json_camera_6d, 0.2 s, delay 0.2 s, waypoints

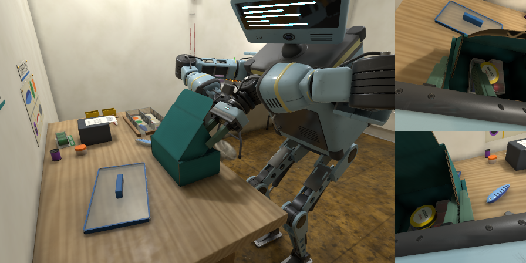R -78 -18 796, -83 42 -36, -51 -34 79, 2. L 24 23 646, -70 70 -12, -48 -35 80, 45. Base. Camera 390, -1 -92 -39
{"right": {"position": [-0.078, -0.018, 0.796], "rotation": [-0.206, -0.842, -0.499, -0.514, -0.340, 0.787], "gripper": 0.002}, "left": {"position": [0.024, 0.023, 0.646], "rotation": [-0.525, -0.619, -0.583, -0.483, -0.347, 0.804], "gripper": 0.045}, "base": [0.000, 0.000, 0.000]}

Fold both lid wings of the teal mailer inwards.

{"right": {"position": [-0.080, -0.018, 0.796], "rotation": [-0.209, -0.841, -0.500, -0.508, -0.344, 0.790], "gripper": 0.000}, "left": {"position": [0.060, -0.016, 0.646], "rotation": [-0.531, -0.615, -0.583, -0.480, -0.348, 0.805], "gripper": 0.045}, "base": [0.001, 0.000, 0.000]}
